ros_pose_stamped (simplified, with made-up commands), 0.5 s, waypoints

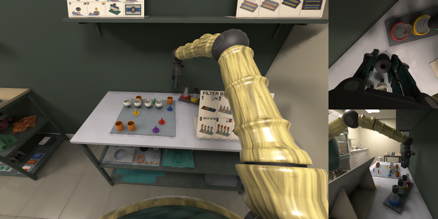R 993 -312 159, 0 0 -100, -95 -30 0, 34. Base. Head -13 40. Camera 133 -20 644, 75 -17 -64, -22 -98 0
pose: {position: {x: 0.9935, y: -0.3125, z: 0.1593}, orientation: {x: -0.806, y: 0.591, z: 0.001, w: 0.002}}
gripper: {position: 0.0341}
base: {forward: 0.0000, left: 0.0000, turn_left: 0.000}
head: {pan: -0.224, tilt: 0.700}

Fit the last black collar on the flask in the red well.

pose: {position: {x: 0.9857, y: -0.4080, z: 0.1653}, orientation: {x: -0.812, y: 0.584, z: 0.000, w: 0.001}}
gripper: {position: 0.0263}
